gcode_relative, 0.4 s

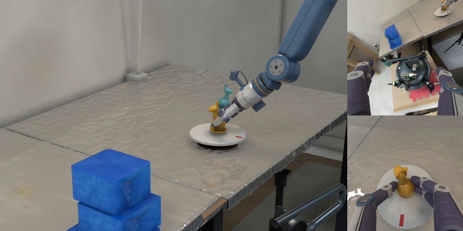R 697 -444 68, 59 -40 -70, -58 -81 -3, 29, tips 0 -24 146, 12 19 146, -12 26 147. L 592 280 299, 63 -50 -60, -78 -46 -43, 126, tips 0 75 145, 12 -74 147, -12 -74 147. Camera 1124 1018 621, -19 -92 -34, -98 20 0

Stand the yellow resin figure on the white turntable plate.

T1 G91 G1 X0.1 Y-0.3 Z3.5 A-0.3 B0.0 C0.1 S64.4
T1 M100 (thumb) 0.0 -22.2 0.2
T1 M100 (index) 0.0 26.3 1.1
T1 M100 (middle) 0.0 23.6 0.2
